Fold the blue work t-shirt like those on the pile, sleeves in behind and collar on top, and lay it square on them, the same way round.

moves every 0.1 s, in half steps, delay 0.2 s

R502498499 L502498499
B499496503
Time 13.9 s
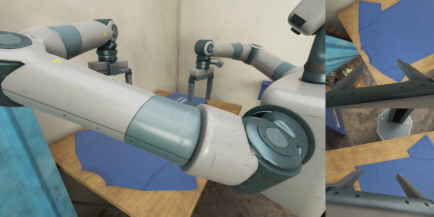C525 R548586454500600500424500435128e624530491 L453569400500600500576500565128e441515317

B497486512
B494472524
B491459536
B489448545
B488440552
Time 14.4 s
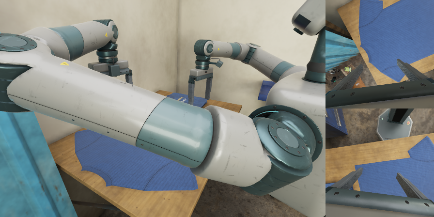C525 R549586455501600500428500431128e623530497 L458569396501600500572500569128e451515313

B487436555
B487437556
B488440553
B490447547
B491456539
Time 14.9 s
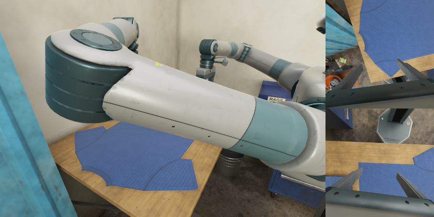C525 R555586461500600500442500418128e619530515 L477568385500600500558500582128e485515302

B493469528
B496482516
hold
hold
hold
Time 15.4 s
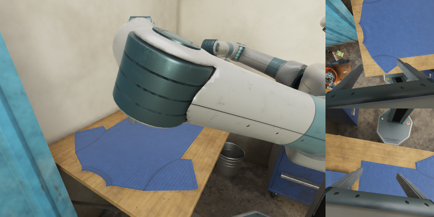C525 R557586464500600500450500414128e616530523 L485568382500600500550500586128e501515299

hold
hold
hold
hold
hold
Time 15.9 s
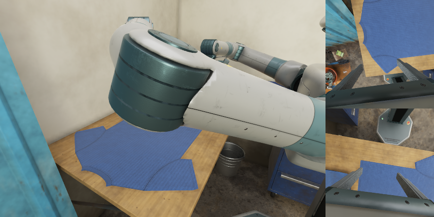C525 R557586464500600500450500414128e616530523 L485568381500600500550500586128e501515299

hold
R505504509500508500496 L514508495500492500496
R510510518500516500492 L529520493500486500492
R514518528500524500500 L543532489500478500500
R516522534500528500494 L551540485500472500494
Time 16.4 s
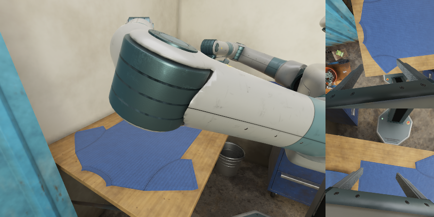C525 R557587465500600500447500415120e617530524 L486570381500600500548500588120e501516298

R517526538500532500500 L555546484500468500500
R517530541500536500493 L559550483500464500493
R517532544500540500500 L562556483500460500500
R518536545500542500493 L564560482500458500493e501514480
R518538545501544502500 L565564480500456500500e501514480
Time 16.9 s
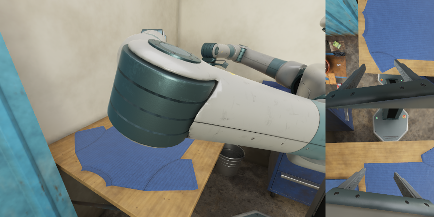C525 R560592472500600500430500428107e623534527 L496579378500600500529500596107e502518294

R518542545501548502492 L566566482502454499492e501514483
R518544545501550502500 L567568479502452499500
R517548544500552500492 L565570480500450497492
R517550541500552500500 L564572482499448498500
R517552541500554500492e533526511 L559574483500446500492
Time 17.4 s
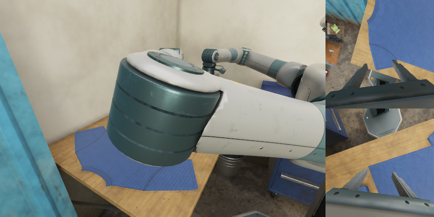C525 R563600480500600500412500453084e631539530 L508592375500600500498500600084e502521290

R517554538500554500500e532520509 L556576482500446500500
R515554535500554500492e529524509 L554576482502446499492
R514554531501554502500e525526507 L549574483502448499500
R511554528501552502493 L546572486502448499493
R510556523500552500500 L540570488500448500500
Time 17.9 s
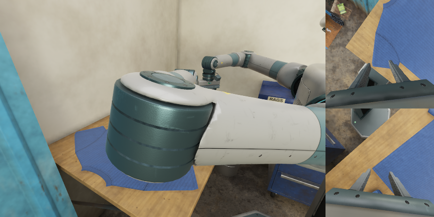C525 R565610488500600500401500487068e638543532 L518606372500600500464500593068e501526290

R508554522500550500493 L536568490500450500493
R509554519500548500500 L530566489500452500500e489530512
R508552515501546502494 L526564490500454500494
R506550510501544502500 L523560493500456500500
R505546509500542500495 L520556493500460500495
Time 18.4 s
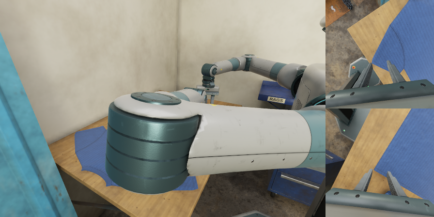C525 R567621492500600500402500520048e641549533 L525619370500600500436500577048e499532292

R504544507500538500500 L516550494500462500500
R502540506500536500497 L513546494500466500497
R503536503500532500500 L510540496500470500500
R501532502500528500500 L507536496502474499500
R503522500 L506524498502482499500
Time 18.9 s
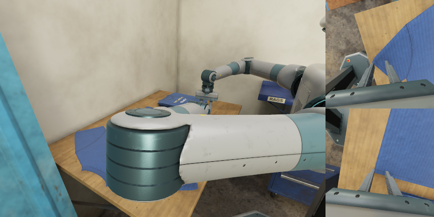C525 R567630494500600500410500544040e642553533 L528629369500600499419500558040e497538294

hold
R502502499501504502500
L502500499501498502500
hold
hold
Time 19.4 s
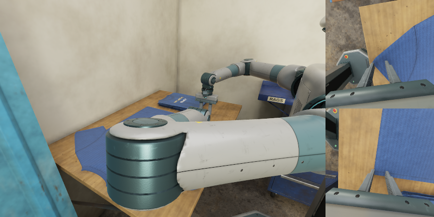C525 R567633494500600500414500552040e642555533 L528633369500600500414500552040e497541294

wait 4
L503498497
R503496497
hold
hold
R502498499
hold
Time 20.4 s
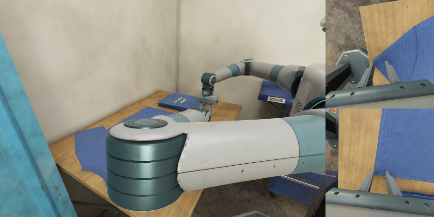C525 R567632494500600500414500552040e642555533 L528633368500600500414500551040e497541293

hold
R500502500 L500502500
R497508503 L500506500
R495514504 L499508498497500500500
R494516505 L499510498
R494516502 L499510498
R497512503 L499508498500500500500
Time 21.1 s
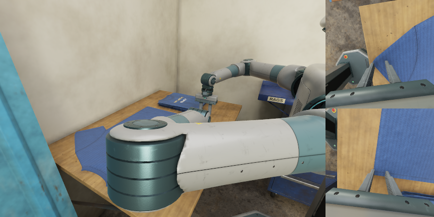C525 R567634494500600500414500552040e642556533 L528634369500600500414500551040e496542294

R500508500500500500500 L502506499
R502506499 L502506499
R502504499
R502504499
hold
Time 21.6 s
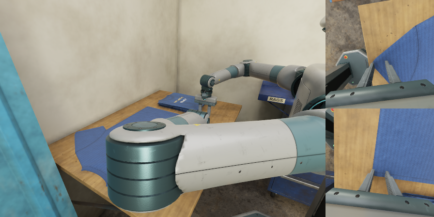C525 R566636495500600500414500552040e641557533 L528635368500600500414500551040e496543294

hold
L502500499
L502504499
L502508499
R502504499 L502510499
L502510499
L502508499
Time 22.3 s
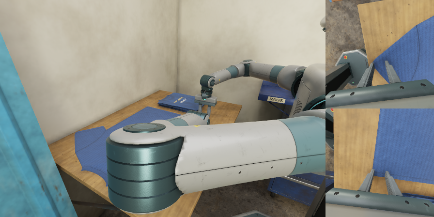C525 R566636495500600500414500552040e641557533 L528636369500600500414500551040e496543294

L502504499
hold
R502504499499500498494 L502504499500500500494
R500504500 L500504500
R498502501499500498495 L497502500500500500495
R496502501 L496502501
R496504501500500500495 L494502502500500500494
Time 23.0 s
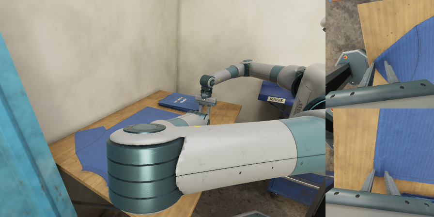C525 R566636495500600500414500552029e641557533 L528636369500600500414500551030e496543294

R494504502 L493504504
R497504503500500500495 L493504504500500500495
R495504504 L493504504
R495504504499500498495 L494502502500500500495
R494504502 L494502502
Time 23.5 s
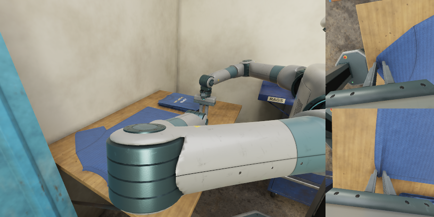C525 R565636495500600500414500552019e640557533 L526636369500600500414500552019e496543294

R494504502500500500495 L494504502500500500495
R494504502 L493504504
R495504504500500500497 L494502502498500501497
R495504504 L493504504
R495504504
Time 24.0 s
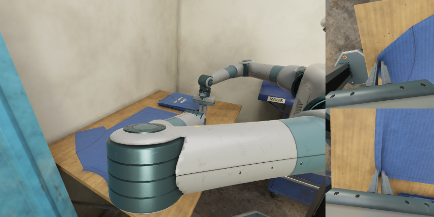C525 R564636496500600500414500552006e639557533 L525636370500600500414500552006e496543294

R495504504 L493504504
R494504502
R497504503500500500490 L494502502
hold
R500504500
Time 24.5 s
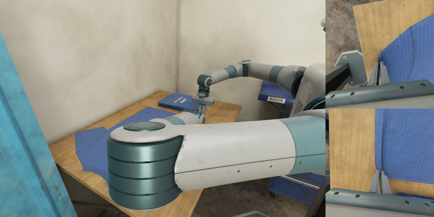C525 R562636497500600500414500552005e638557533 L524636371500600499414501552006e496543295

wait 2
R500498500499500498500 L498490501503500500500
R500494500497500497500 L495476504
R498488501496500495500 L491462505
R498482501498500494500 L488450508500500500500
R497476503498500494500 L485440508499500498500
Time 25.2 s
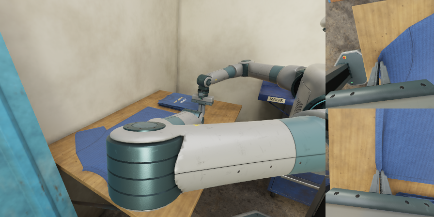C525 R562636497501600499414501552005e638557533 L523635371500600500414500552006e496542294

R496474501496500493500 L481434511
R493472504496500493500 L473428515e505456503
R491470505495500491500 L468424518499500498500
R490470506495500491500 L460420524497500497500
R488468508494500490500 L454420530
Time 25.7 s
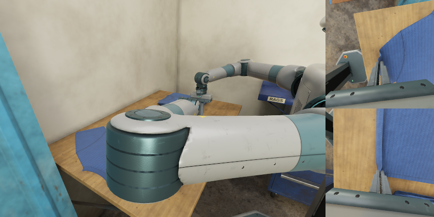C525 R561632498505600497414506551005e635555532 L520623373501600500414501552006e497535294

R484468509494500490500 L447420533499500496500
R482468510494500490500 L438422538
R479468513494500490500 L428424542500500497500e501464534
R478470514494500490500 L420430546499500498500
R476474515492500488500 L413436552497500497500
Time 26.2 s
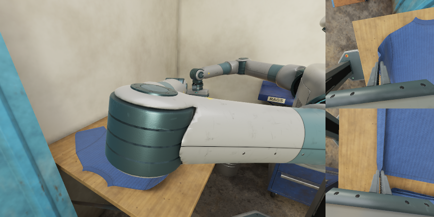C525 R558626500512599493415514551004e630552531 L510608379503600499414504552006e498528297

R475476517494500487500 L407446555
R472480517494500487500 L401458560
R470482518494500487500 L397470561499500498500
R470488518494500487500 L395484563499500498500e489502584
R470492518494500490500 L395496563499500498500
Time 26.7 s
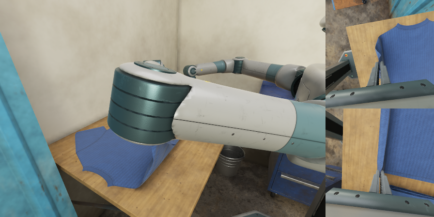C525 R553622503520597488417523550004e622551528 L492598390506600497414506551006e496524308

R470498518494500490500 L397512561499500498500
R472502517494500490500 L398522560499500498500
R473506515494498487500 L403536559499500498500
R473510515494498487500 L407546555
R476514515494500487500 L416558550497500500500
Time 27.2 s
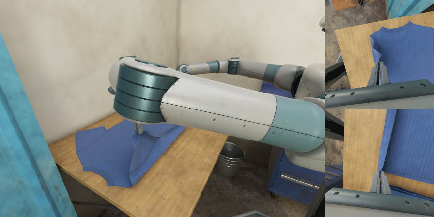C525 R547621506527595483419532549004e613552524 L472598401508600496415509551006e494528325

R479518513494500490500 L422564544
R482520510494500490500 L431570539497500500500
R484522509495500491500 L440574534
R487522506495500491500 L448576529500500500500
R490522506495500491500 L456576525500500500500
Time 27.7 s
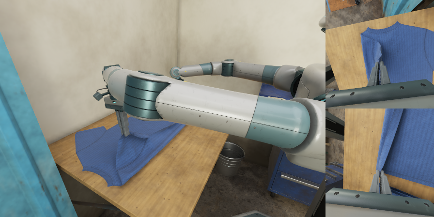C525 R542624509535591479422540547004e603555519 L456609411510599494415512551006e494537343

R491522505495500491500 L465572520
R493520504496500493500 L472568517
R494520502496500493500 L478564514500500500500
R496518501498500494500 L482558510
R497516500498500494500 L488554508499500498500
